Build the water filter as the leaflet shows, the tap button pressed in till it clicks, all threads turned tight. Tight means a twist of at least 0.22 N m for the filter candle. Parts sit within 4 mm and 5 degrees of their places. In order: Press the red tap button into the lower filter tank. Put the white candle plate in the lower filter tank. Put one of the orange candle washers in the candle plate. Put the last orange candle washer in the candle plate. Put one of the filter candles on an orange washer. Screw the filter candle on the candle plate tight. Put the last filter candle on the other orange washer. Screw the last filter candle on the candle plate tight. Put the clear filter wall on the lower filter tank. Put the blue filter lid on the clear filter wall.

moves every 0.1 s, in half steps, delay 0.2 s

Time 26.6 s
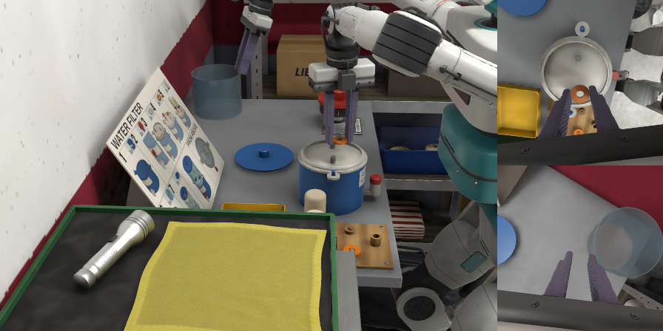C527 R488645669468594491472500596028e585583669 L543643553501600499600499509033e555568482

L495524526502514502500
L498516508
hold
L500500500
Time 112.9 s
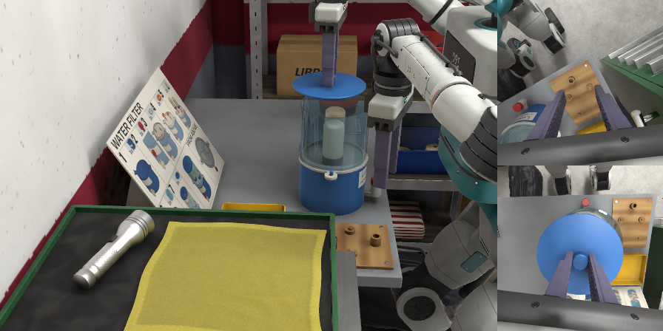C527 R540615555500600500475500403027e565558625 L558638496500600500455500411053e578586426

hold
hold
R500508502
R500516502
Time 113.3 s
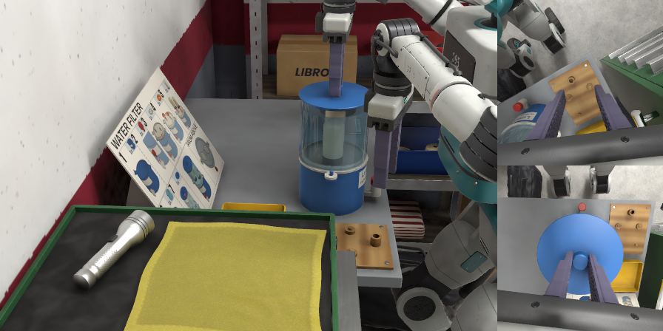C527 R541617553500600500477500403027e565559624 L558638496500600500455500411053e578586426

R500518500
R498518500
R500514500
R500510500
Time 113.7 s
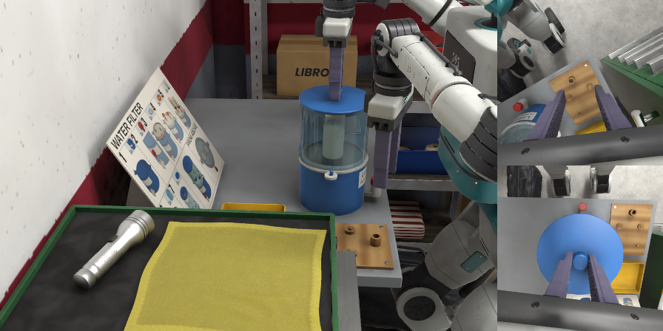C527 R541620553500600500477500403027e564561625 L558638496500600500455500411053e578586425

R500506500
hold
hold
R500502500500500500521
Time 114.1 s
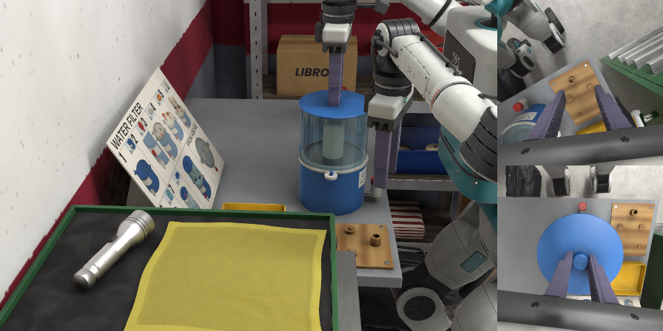C527 R541622553500600500477500403027e563561625 L558638496500600500455500411053e578586425

hold
hold
hold
hold
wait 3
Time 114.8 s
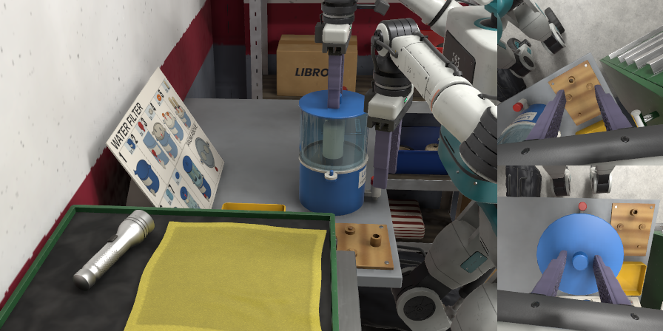C527 R541623553500600500477500403048e563561625 L558638496500600500455500411053e578586425

R500480500
R504458502500500500532
R520442512e522472508
R538438523e530468521
R551446533e531476533
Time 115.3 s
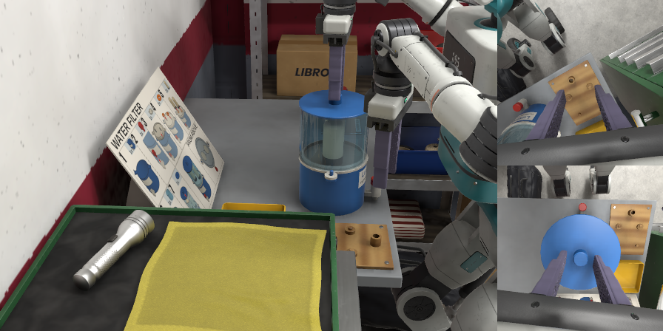C527 R543615555500600500477500403058e566558625 L558638496500600500455500411053e578586425

R557462535e529484539
R547478529e523488532
R532488521
R516496510
